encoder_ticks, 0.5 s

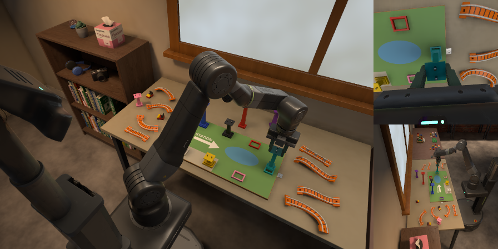R joints 32 42 73 0 65 -32, 497 -347 946, -1 1 -100, 0 -100 -1, 40. Torso joints 437. Base. Camera -216 -359 1706, 61 39 -70, 52 -86 -2
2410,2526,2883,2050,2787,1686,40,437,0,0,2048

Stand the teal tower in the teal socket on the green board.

2412,2535,2891,2051,2772,1684,30,437,0,0,2048
